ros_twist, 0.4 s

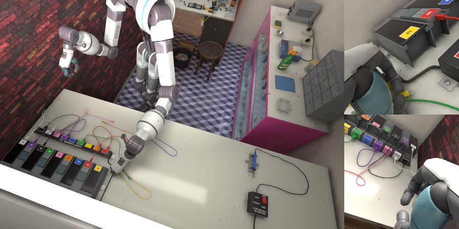R 548 -54 199, 0 -1 -100, 94 34 0, 2, tips 24 42 133, 27 75 135, 9 54 93. L 681 622 2, 8 -9 -99, -99 -15 -7, 0, tips 24 -44 133, 28 -70 136, 9 -55 79. Base. Camera 647 985 1102, -37 -34 -86, -73 68 5

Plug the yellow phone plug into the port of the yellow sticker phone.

right_twist: {linear: {x: 0.000, y: 0.000, z: 0.000}, angular: {x: 0.00, y: 0.00, z: 0.00}}
right_gripper: {position: 0.002}
right_thumb: {thumb_x: 0.000, thumb_y: 0.000, thumb_z: 0.000}
right_index: {index_x: 0.000, index_y: 0.000, index_z: 0.000}
right_middle: {middle_x: 0.000, middle_y: 0.000, middle_z: 0.000}
left_twist: {linear: {x: 0.000, y: 0.000, z: 0.037}, angular: {x: 0.00, y: 0.00, z: 0.00}}
left_gripper: {position: 0.000}
left_thumb: {thumb_x: 0.000, thumb_y: -0.003, thumb_z: -0.002}
left_index: {index_x: 0.000, index_y: 0.003, index_z: -0.002}
left_middle: {middle_x: 0.000, middle_y: 0.000, middle_z: 0.000}
cmd_vel: {linear: {x: 0.000, y: 0.000}, angular: {z: 0.000}}
